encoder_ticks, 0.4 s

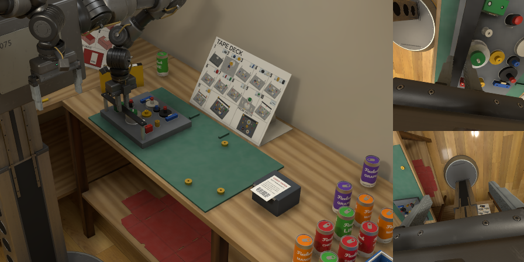R joints 130 7 -86 128 -69 35 -141, 315 -30 534, 0 0 -100, 0 -100 0, 110. L joints -39 81 -86 128 46 -37 53, -62 442 122, 0 0 -100, 9 100 0, 21. Torso joints 927. Base. Camera 1506 -687 1335, -59 57 -57, 70 72 0
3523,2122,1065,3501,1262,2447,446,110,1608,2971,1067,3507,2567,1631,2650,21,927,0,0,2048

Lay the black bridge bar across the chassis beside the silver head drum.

3523,2122,1065,3501,1262,2447,446,110,1619,2960,1074,3486,2542,1630,2669,0,927,0,0,2048
